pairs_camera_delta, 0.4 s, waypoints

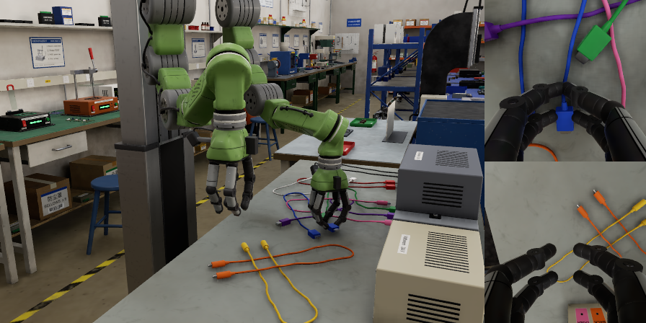R -20 82 865, 2 97 25, 41 -24 88, 19, tips 19 -17 146, 18 17 147, -18 17 147, -18 -17 147. L 229 159 1207, 2 97 25, 95 -9 30, 0, tips 19 2 146, 18 -8 147, -18 -16 146, -18 15 145. Base. Camera 487, -2 -97 -25

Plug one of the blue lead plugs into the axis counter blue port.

R: position x=+0 y=+0 z=+0 rotation rx=+0.0 ry=+0.0 rz=-0.1 grip=-1 thumb thumb_x=+0 thumb_y=+0 thumb_z=+0 index index_x=+0 index_y=+0 index_z=+0 middle middle_x=+0 middle_y=+0 middle_z=+0 ring ring_x=+0 ring_y=+0 ring_z=+0 | L: position x=-1 y=-42 z=-10 rotation rx=+0.0 ry=+0.0 rz=+0.0 thumb thumb_x=+0 thumb_y=-31 thumb_z=-23 index index_x=+0 index_y=+43 index_z=-32 middle middle_x=+0 middle_y=+42 middle_z=-28 ring ring_x=+0 ring_y=-42 ring_z=-28 | base forward=+0 left=+0 turn_left=+0.0
